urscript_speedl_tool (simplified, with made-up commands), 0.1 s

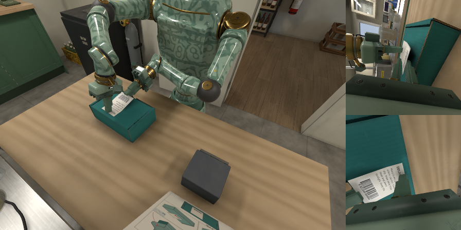R -249 456 438, -16 97 -19, -56 -24 -79, 0. L -183 447 519, -58 26 -78, 15 97 21, 12. Base. Camera 550, 2 74 67, 100 -2 0

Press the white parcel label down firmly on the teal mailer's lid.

right: speedl(in_tool([0.000, 0.000, 0.000, 0.00, 0.00, 0.00]), a=5)
right: rq_move(255)
left: speedl(in_tool([-0.002, 0.004, -0.027, 0.00, 0.00, 0.00]), a=5)
left: rq_move(227)
set_base([0.000, 0.000, 0.00])
